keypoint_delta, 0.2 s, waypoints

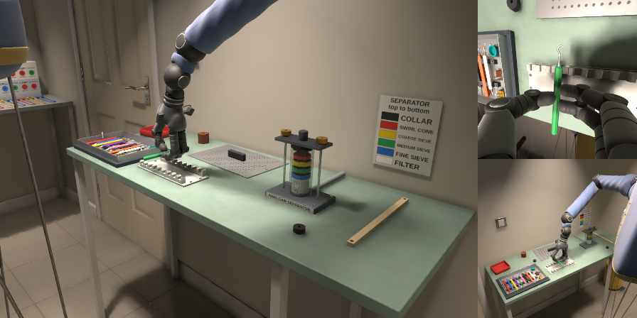R -235 360 1121, -22 95 22, 68 31 -67, 4, tips 0 -14 158, 15 12 160, -15 12 160. Base. Camera 1267, 0 32 95, 100 0 0

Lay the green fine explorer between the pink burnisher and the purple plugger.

R468481533506505491500501497t500503498i500497499m500496498 B500500500
